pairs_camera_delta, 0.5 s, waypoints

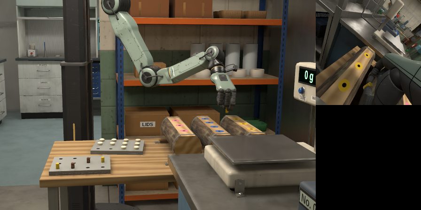R 294 25 1769, -2 98 18, 21 18 -96, 1, tips 22 40 128, 25 66 131, 8 53 78, -14 51 69. Base. Camera 1302, 1 -98 -18

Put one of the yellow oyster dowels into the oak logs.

position x=+46 y=+18 z=+24 rotation rx=-0.1 ry=-0.3 rz=-0.1 grip=-1 thumb thumb_x=+1 thumb_y=+4 thumb_z=-2 index index_x=+1 index_y=-5 index_z=-2 middle middle_x=+0 middle_y=+0 middle_z=+0 ring ring_x=+0 ring_y=+0 ring_z=+0 | base forward=+0 left=+0 turn_left=+0.0
